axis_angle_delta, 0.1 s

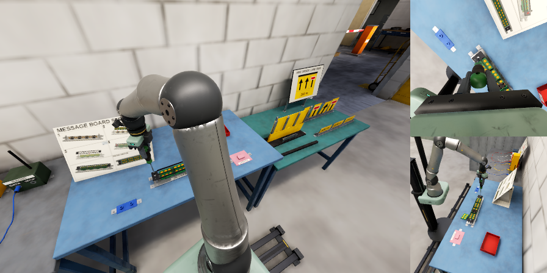R 518 48 229, 2 0 -100, 72 -69 1, 31. Base. Camera 1 100 713, 61 -44 -66, -59 -81 0

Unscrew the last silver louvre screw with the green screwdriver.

position: 0.1 0.1 0.0; gripper: 2.2
base: 0.0 0.0 0.0
